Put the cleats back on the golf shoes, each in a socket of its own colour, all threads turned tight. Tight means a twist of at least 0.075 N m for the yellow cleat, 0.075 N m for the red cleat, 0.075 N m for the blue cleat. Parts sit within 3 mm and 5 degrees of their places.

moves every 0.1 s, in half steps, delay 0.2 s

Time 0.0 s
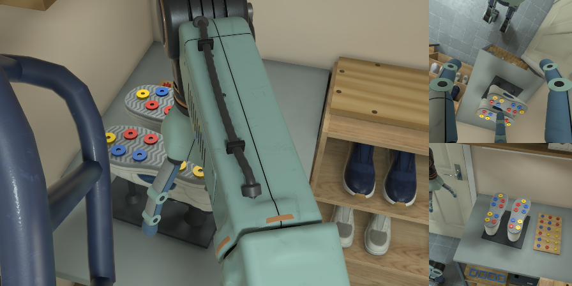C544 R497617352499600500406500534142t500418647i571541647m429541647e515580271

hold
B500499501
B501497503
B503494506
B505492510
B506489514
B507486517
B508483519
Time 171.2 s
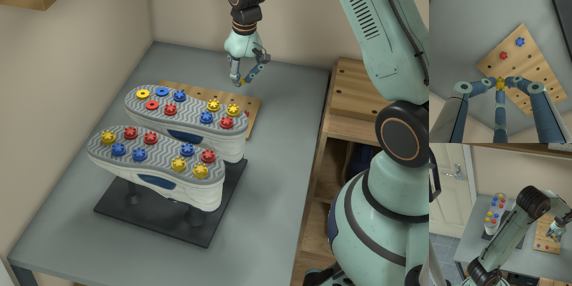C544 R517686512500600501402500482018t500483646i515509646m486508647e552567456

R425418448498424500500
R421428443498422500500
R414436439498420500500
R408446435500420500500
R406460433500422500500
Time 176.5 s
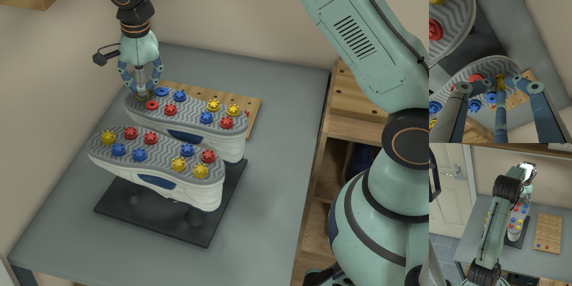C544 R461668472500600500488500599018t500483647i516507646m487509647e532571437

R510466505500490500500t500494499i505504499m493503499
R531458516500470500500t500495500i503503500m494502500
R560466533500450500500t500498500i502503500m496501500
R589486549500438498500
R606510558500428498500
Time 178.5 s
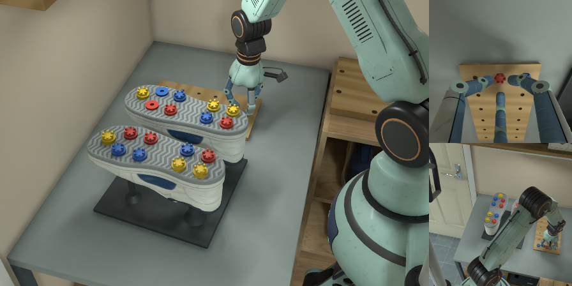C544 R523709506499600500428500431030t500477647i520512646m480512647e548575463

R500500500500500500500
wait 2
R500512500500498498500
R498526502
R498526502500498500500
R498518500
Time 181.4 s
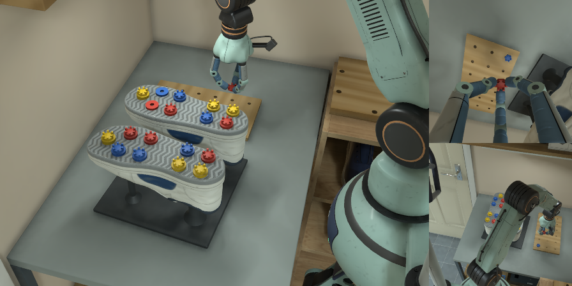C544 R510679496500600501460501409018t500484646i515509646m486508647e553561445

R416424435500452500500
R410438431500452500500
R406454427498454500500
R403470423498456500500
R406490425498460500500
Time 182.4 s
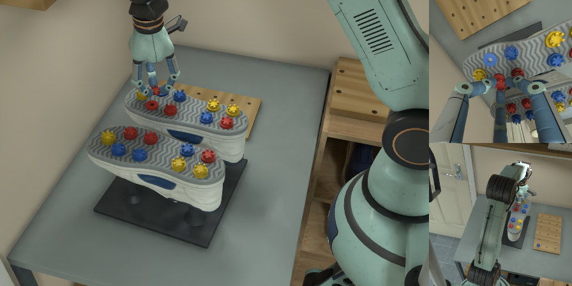C544 R467662462500600501537501407018t500484646i515509646m486508647e540563430

hold
hold
R498516502t500504498i495497497m506498497
R496528502t500505498i493495496m508496496
R498526502
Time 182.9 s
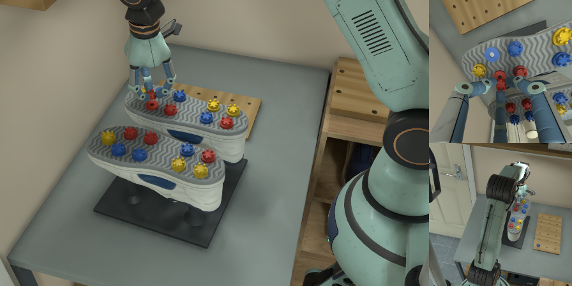C544 R467663462500600501537501407017t500484646i515509646m486508646e539563431

R500518502500502500500t500505498
R500510500500518500500
R500502500500542500500
R500500500500574500500
R500500500500602500500
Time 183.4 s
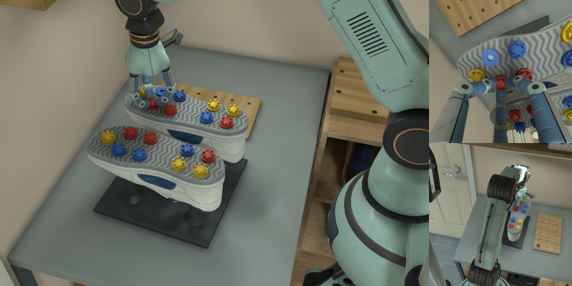C544 R467667462500600500523500403017t500484646i515508646m487508646e537565431

R500500500500614500500
R500500500500616502500i492497497
R502500500500616502500
R502500500500618500500
R500500500500616500500
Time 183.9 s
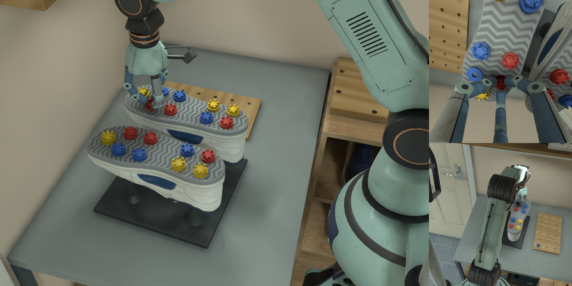C544 R467668462500600500429500430017t500484646i515508646m487508646e537565431

R500500500500614500500
R500500500500616500500
R500500500500618500500
R500500498500612502500
R500500498500608502500i492498497m506495497
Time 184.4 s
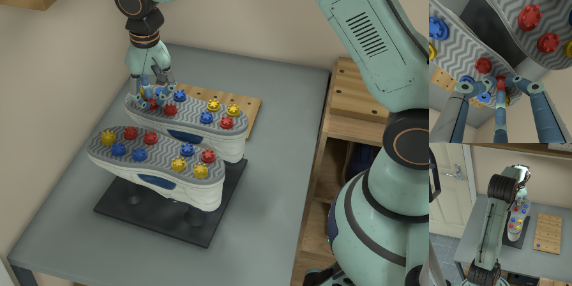C544 R467668462501600500405501530017t500484646i515508646m487508646e537565432

R500500500500592500500
R500500500500578500500
R500500500500564500500
R500500500500552500500
R498500500500542500500
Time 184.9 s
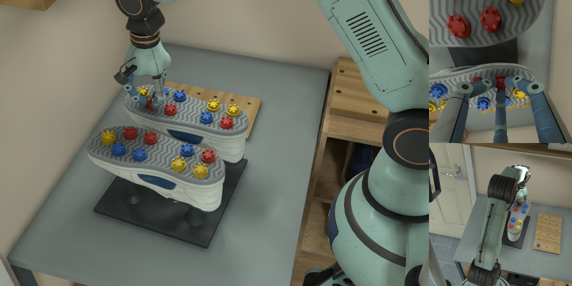C544 R467668462500600499457501591017t500484646i515508646m487509646e537565432

R498500500500538502500
R498500500500528502500i490500496m505492496
R498500500500518500500
R498500500500514500500
R500500500500496500500i490501497m504491497
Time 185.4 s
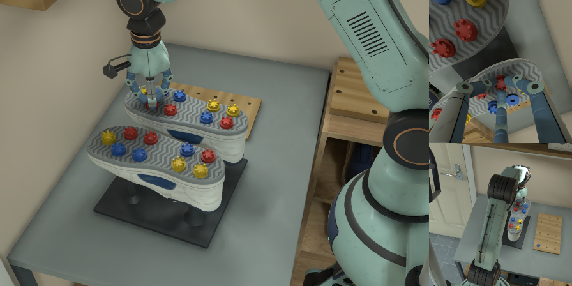C544 R467668462500600499487501599017t500484647i515507646m487510646e537565432

hold
hold
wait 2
Rt500504499i494500498m503494498
R500496500t500501500i498500500m501499500
R500484500t500498500i501501500m499501500
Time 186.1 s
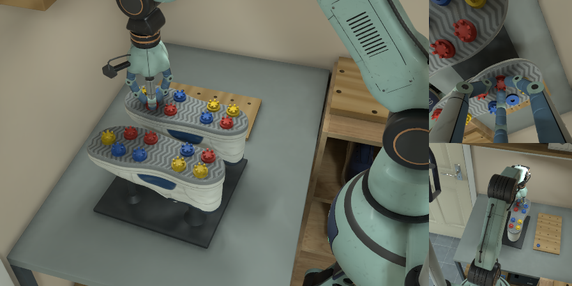C544 R467668462500600499484501599017t500484647i515508646m486509646e537565432

R502472502500500500500t500496500i503502500m497502500
R519464511500492500500t500494499i505503499m495503499
R539464524500482500500t500495500i504503500m495502500
R569470546500474500500m496501500
R592482565500468500500
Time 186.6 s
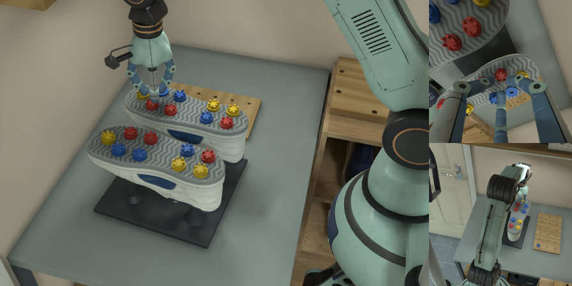C544 R471661464500600499478501598027t500478647i519510646m482512646e542561431

R601502576500464498500
R599524578500460498500
R590546575502458498500
R586564569502456498500
R580580559502454498500
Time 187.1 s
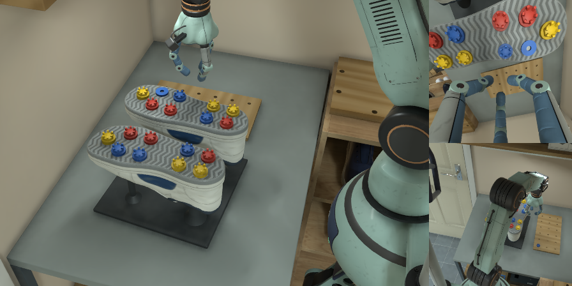C544 R499666486500600499443500582030t500477647i520511646m480512646e553557436

R575592550502454500500
R566602532500454500500
R555610515500454500500
R540614498502456500500
R525606487502460500500
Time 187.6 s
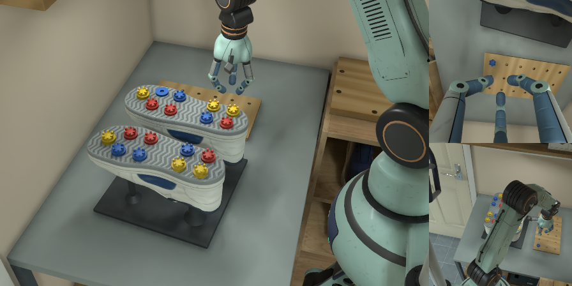C544 R515690495499600499416500554030t500477647i520511646m480512646e552563449

R513582487502466500500
R506554492502472500500
R502526496500484500500
R500508500
hold
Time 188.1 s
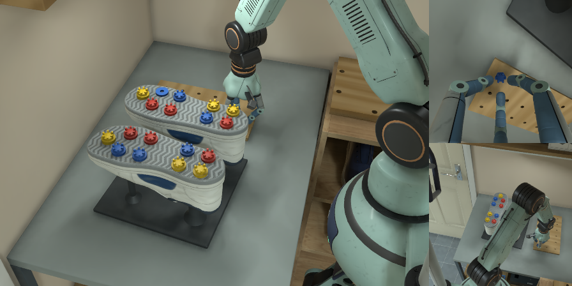C544 R519709493500600500404500528030t500477647i520511646m480512646e546572457

hold
R500512498
R500526496502502498500
R500526496
R498516498
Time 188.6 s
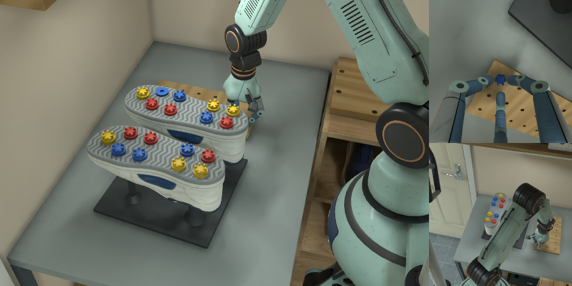C544 R519712493500600500404500529030t500477647i520511646m480512646e544574458

R500508500
hold
hold
R500502500t500505500i496498500m504497500
hold
Rt500505500
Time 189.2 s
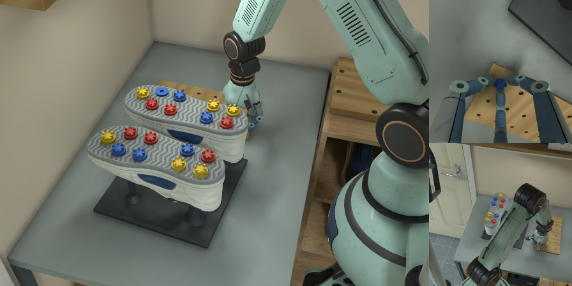C544 R519714493500600501404500529030t500477647i520511646m480512646e543575459

Rt500505500i496498500m504497500
Rt500505500i496498500m504498500
Rt500505500m504497500
Rt500500499i495497500m500500499
Rt500504498i497497498m504497498
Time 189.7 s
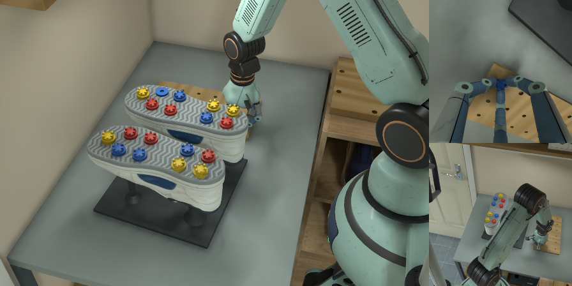C544 R519714493501600501404500529019t500484647i516509647m485509647e543575459

Ri496497498m505497498
Ri497498498m505497498
R500494500
R500480500
R498454500500488500500
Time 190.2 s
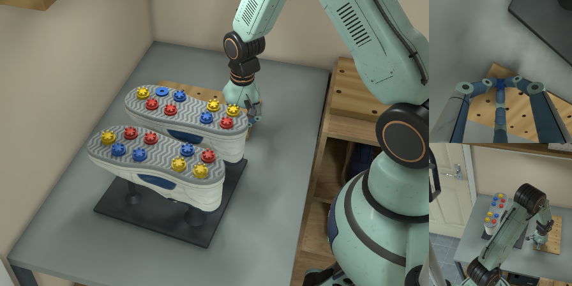C544 R519714493500600501404500529017t500484647i515509647m485509647e543575459

R496426498500466500500
R488402495500444500500
R477386491500428500500
R463382486500418498500
R451388483498410498500
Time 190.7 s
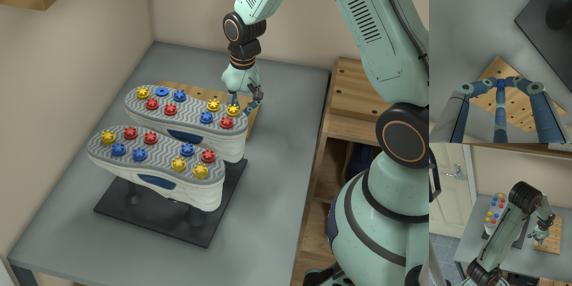C544 R516692492500600501400500491017t500484647i515509647m485509647e551563447

R434396476498404498500
R420406471498400500500
R408422465500398500500
R398442460500402500500
R391462458498406500500
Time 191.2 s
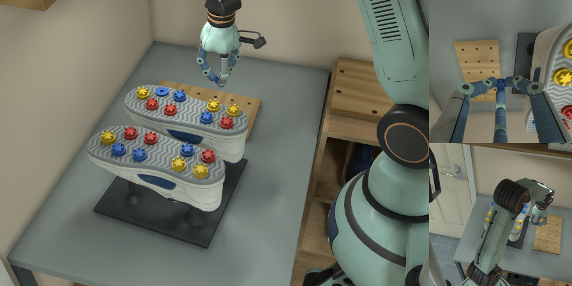C544 R498665484500600501445500416017t500484647i515509647m486509647e554557436

R394484460498412498500
R412502467500422500500
R440516475500434502500
R469516488498456502500
R488508497498480502500
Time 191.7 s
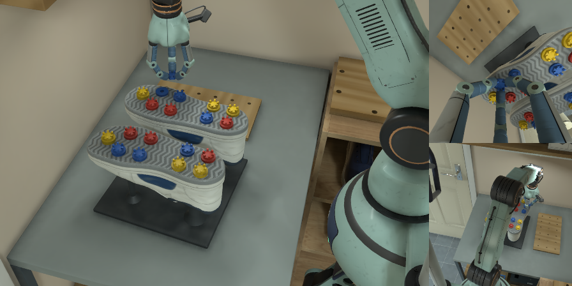C544 R473661475500600500520500402017t500484647i515509647m486509647e542563435

hold
hold
R500516500t500505498i494498497m505495497
R500530500t500507497i492497496m507494496
R500528500i492496496m508494496
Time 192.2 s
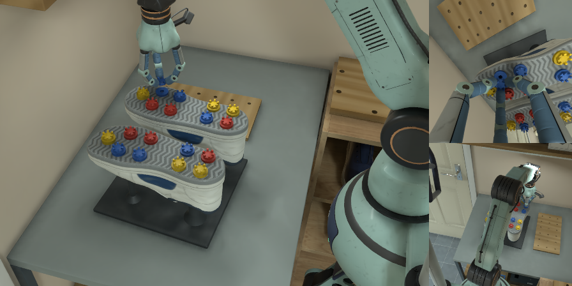C544 R472663474499600500528500404017t500484647i515509647m485508647e540564436

R500516500502502500500
R500508500502518500500
R500504500500542500500i494496497
R500500500500574500500
R500500500500602500500
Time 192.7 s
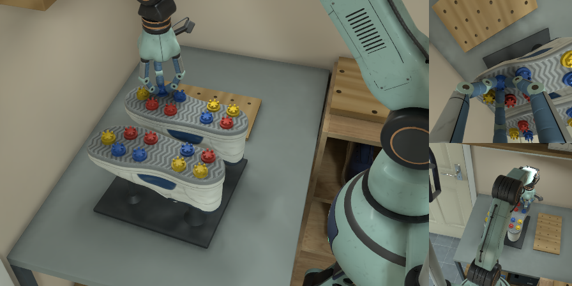C544 R472667474500600500519500402016t500484647i514509646m485508647e539565436

R502500498500614500500
R502500500500618500500
R500502500500616500500
R500500498500616502500
R502500498500616502500
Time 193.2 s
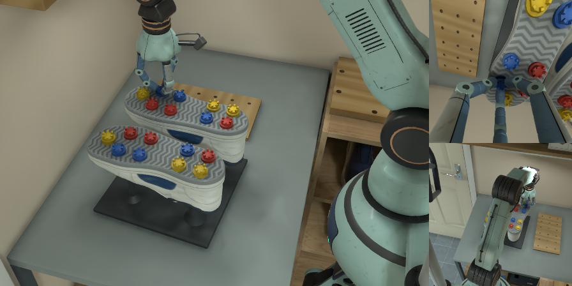C544 R472668474500600500429500429017t500484647i514509646m486508647e539566436

R500500500500616500500
R500500500500616500500
R500500498500616500500
R500500498500612502500
R500500500500608502500
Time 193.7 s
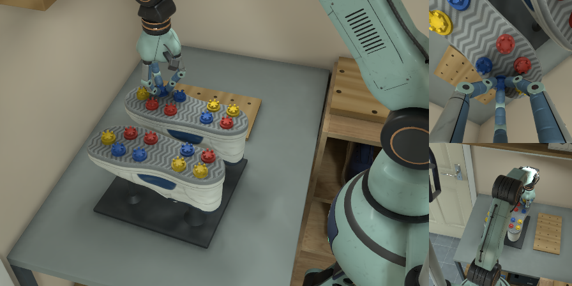C544 R472668474500600500404500529017t500485647i514509646m486508647e539566436

R500500500500594500500
R500500500500580500500
R500500500500562500500
R500500500500552502500
R500500500500544502500
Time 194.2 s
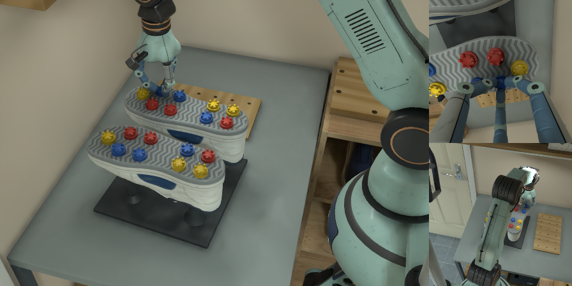C544 R472668474501600500466500594017t500485647i516508646m487509647e539566436

R500500498500538500500
R498500498500538500500i491499497m506491496
R498500500500536500500
R498500500500526500500
R498500500500518500500i490500497m504489496
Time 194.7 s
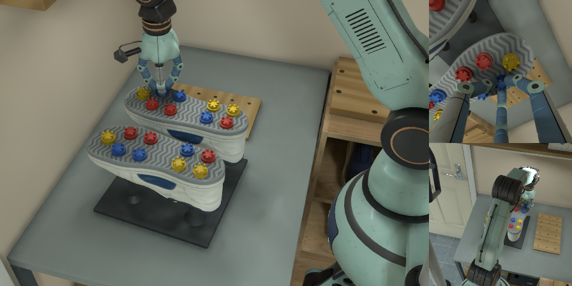C544 R472668474500600500500500600017t500485647i517507646m488510647e539566436

R498500500500514500500
R500500500500498500500i489501497
hold
hold
hold
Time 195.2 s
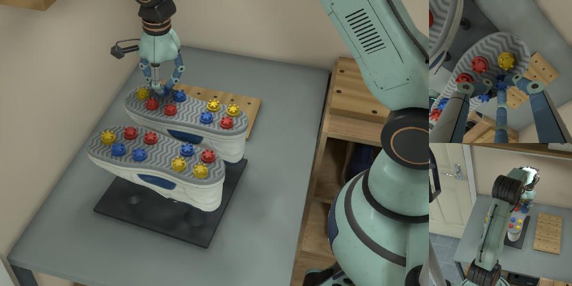C544 R472668474500600500508500600017t500485647i516507647m488510647e539566436

hold
Rt500506498i492499497m505494497
R500496500t500502499i497500499m501497499
R500484500t500499500i501501500m499500500
R502472498500500500500t500497500i502502500m497501500
R518458491500490500500t500495500i504502500m496502500
R537450480500476500500t500486500i511507500m488506500
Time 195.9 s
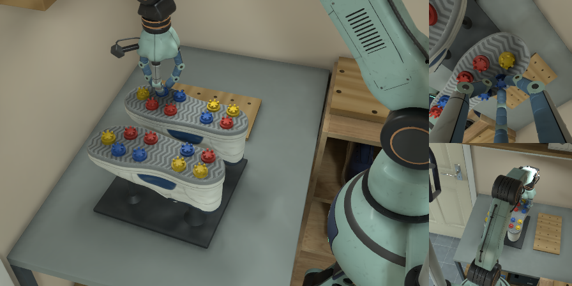C544 R472664473500600500507500600020t500483647i518508647m486511647e540564436

R564452466500466500500i508506500m489505500
R585458453500460498500i506505500m491503500
R595462448500458498500i502503500
R597466446500456498500
R589472451500456498500
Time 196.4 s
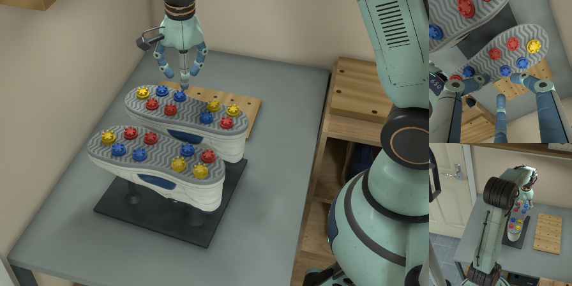C544 R490653464500600501477499597044t500470647i526514647m475515647e558552426

R580476457498458498500
R560480468498464498500
R537486480500472498500
R518494491500484498500
hold
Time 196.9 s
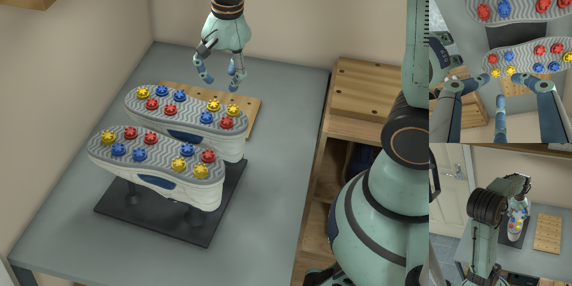C544 R509647454500600501445499583045t500470647i526515647m474515647e576546415

R500500500
hold
hold
hold
hold
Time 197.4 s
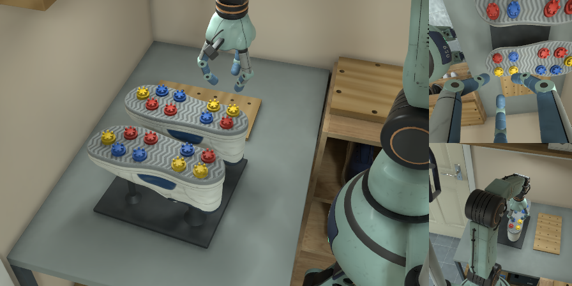C544 R509647454500600501443500582045t500470647i526515647m474515647e577546415

hold
hold
hold
hold
hold
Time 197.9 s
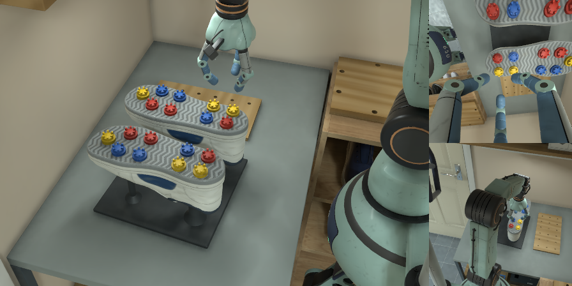C544 R509647454500600501443500582045t500470647i526515647m474515647e577546415

done
